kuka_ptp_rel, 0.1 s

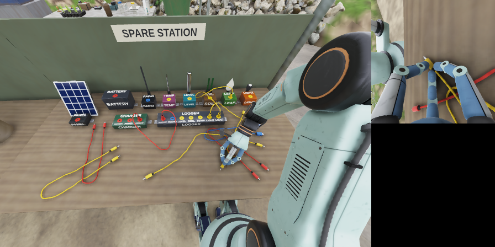R joints 15 22 120 22 72 9, 240 11 14, -55 47 -70, 53 -45 -72, 11, tips 0 -18 147, 11 4 145, -11 3 145. Torso joints 141. Base. Head -3 54. Camera 57 206 581, 58 -3 -81, -5 -100 0

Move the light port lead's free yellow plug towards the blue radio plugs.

GRIP(0.2)
SET_index({index_x 0.1, index_y 1.3, index_z 0.7})
